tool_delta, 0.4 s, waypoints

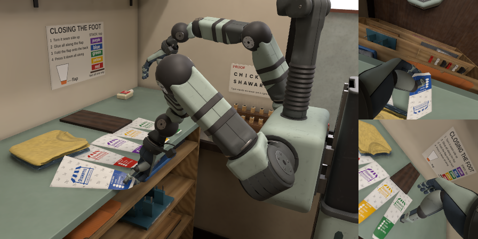R -80 304 1250, 0 100 0, -90 0 44, 79, tips 13 -6 104, 18 86 105, 3 86 105, -10 86 102. L -129 518 848, -73 41 -54, -12 -86 -49, 0, tips 12 -34 103, 17 -46 104, 4 -47 104, -10 -43 102. Base. Camera 1331, 2 35 94, 100 -4 0

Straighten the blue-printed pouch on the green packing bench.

R501499499500500500501t500499500i500500500m500501500r500500500 L502495503500500500513t500509501i500494501m500495501r500492500 B500500500
